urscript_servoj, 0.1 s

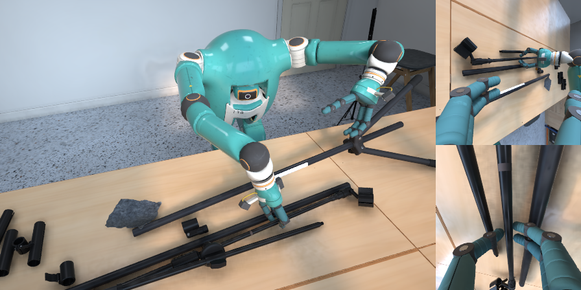R joints 114 37 -69 35 -82 78 10, 731 -120 38, 11 28 -95, -97 -17 -16, 14, tips 0 -16 145, 12 15 146, -12 16 146. L joints 111 72 -56 92 -72 67 -40, 624 124 227, 30 -58 -76, -4 -80 60, 105, tips 0 101 129, 12 -21 146, -12 -21 146. Torso joints 328. Camera 1230 -389 697, -80 18 -58, 25 97 -6
servoj([1.9881, 0.6454, -1.2115, 0.6120, -1.4332, 1.3609, 0.1808]) # right
rq_move(227) # right
set_thumb([0.000, -0.016, 0.145]) # right
set_index([0.012, 0.015, 0.146]) # right
set_middle([-0.012, 0.016, 0.146]) # right
servoj([1.9372, 1.2646, -0.9718, 1.6032, -1.2579, 1.1713, -0.7037]) # left
rq_move(43) # left
set_thumb([0.000, 0.101, 0.129]) # left
set_index([0.012, -0.021, 0.146]) # left
set_middle([-0.012, -0.021, 0.146]) # left
set_torso([0.328])

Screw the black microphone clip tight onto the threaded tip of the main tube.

servoj([1.9880, 0.6442, -1.2121, 0.6113, -1.4331, 1.3615, 0.1807]) # right
rq_move(211) # right
set_thumb([0.000, -0.020, 0.145]) # right
set_index([0.012, 0.018, 0.146]) # right
set_middle([-0.012, 0.019, 0.147]) # right
set_thumb([0.000, 0.100, 0.130]) # left
set_index([0.012, -0.022, 0.146]) # left
set_middle([-0.012, -0.022, 0.147]) # left
